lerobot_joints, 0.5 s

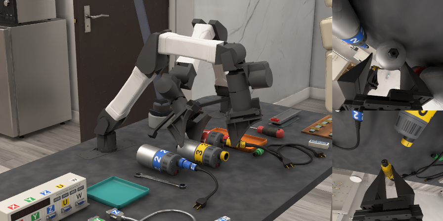R joints 19 37 57 72 90 -18, 488 -169 109, 23 7 -97, -59 81 -8, 21. L joints 72 32 95 15 135 72, 303 -165 44, 81 -20 -56, -6 91 -41, 75. Camera 1443 -1304 661, -70 65 -30, 68 74 -1
{"right_j1.pos": 18.9, "right_j2.pos": 37.5, "right_j3.pos": 56.9, "right_j4.pos": 71.8, "right_j5.pos": 90.2, "right_j6.pos": -17.8, "right_grip.pos": 28, "left_j1.pos": 72.4, "left_j2.pos": 31.7, "left_j3.pos": 95.3, "left_j4.pos": 15.2, "left_j5.pos": 135.1, "left_j6.pos": 72.0, "left_grip.pos": 100}

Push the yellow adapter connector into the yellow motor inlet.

{"right_j1.pos": 21.6, "right_j2.pos": 36.7, "right_j3.pos": 64.9, "right_j4.pos": 60.9, "right_j5.pos": 95.5, "right_j6.pos": 10.9, "right_grip.pos": 14, "left_j1.pos": 72.4, "left_j2.pos": 31.7, "left_j3.pos": 95.3, "left_j4.pos": 15.2, "left_j5.pos": 135.1, "left_j6.pos": 72.0, "left_grip.pos": 100}
